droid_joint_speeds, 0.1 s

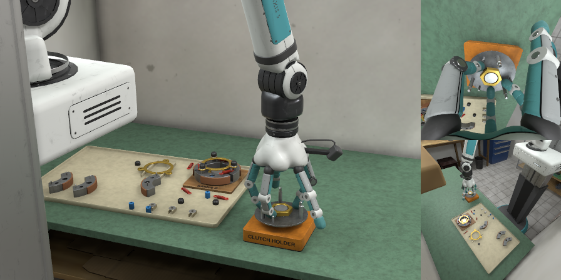R joints 18 58 103 0 19 -158, 526 -151 59, -1 0 -100, -78 63 0, 48, tips 0 -33 146, 99 -32 140, 17 26 146, -19 26 146, -94 -30 143. Torso joints 858. Base. Camera -559 -677 667, 79 49 -37, 52 -85 -2

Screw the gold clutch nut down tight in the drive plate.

[0.00, 0.00, -0.02, -0.02, 0.02, -0.04, 0.69, 0.000, 0.000, 0.000, 0.000, 0.000, 0.000, 0.000, 0.000, 0.000, 0.000, 0.000, 0.000, 0.000, 0.000, 0.000, 0.000, 0.000, 0.000, 0.00]
